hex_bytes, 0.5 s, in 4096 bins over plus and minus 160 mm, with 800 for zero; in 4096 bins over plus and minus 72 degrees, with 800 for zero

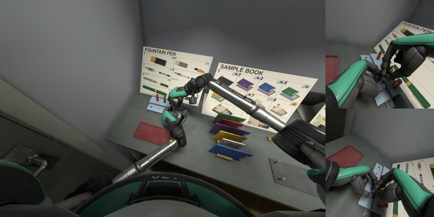R 68 482 383, 1 100 0, -93 1 37, 1, tips 16 39 124, 24 53 125, 5 57 126, -10 43 56, -22 41 51. L 65 525 381, 41 50 76, 88 -1 -48, 13, tips 15 -33 124, 24 -61 126, 7 -61 125, -10 -40 64, -22 -40 58. Base. Head 1 50. Camera 572, 0 80 60, 100 0 0

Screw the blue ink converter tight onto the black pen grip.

7EB8047FE80C7FD1EEFFF800800800800800800800800800800800800800800800800800800800800800DC98008008008008008007F3801800800800800808800812800800800800800
